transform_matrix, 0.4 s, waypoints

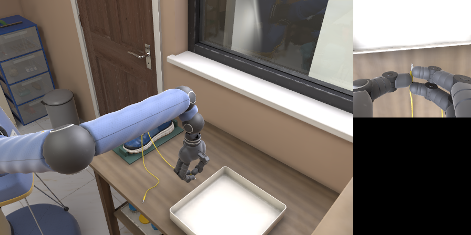R 770 -512 59, -1 0 -100, -98 -17 1, 0, tips 0 -12 159, 15 9 160, -15 7 160. Base. Camera 374 -1256 961, 33 74 -59, 91 -42 -2
matrix: 0.172 -0.985 -0.007 0.770 -0.985 -0.172 0.003 -0.512 -0.004 0.006 -1.000 0.059; gripper: 0.000; thumb: 0.000 -0.012 0.159; index: 0.015 0.009 0.160; middle: -0.015 0.007 0.160
base: 0.000 0.000 0.000

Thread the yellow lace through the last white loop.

matrix: 0.263 -0.965 0.000 0.790 -0.965 -0.263 -0.001 -0.501 0.001 0.000 -1.000 0.011; thumb: 0.000 -0.005 0.154; index: 0.015 0.002 0.157; middle: -0.015 0.002 0.157
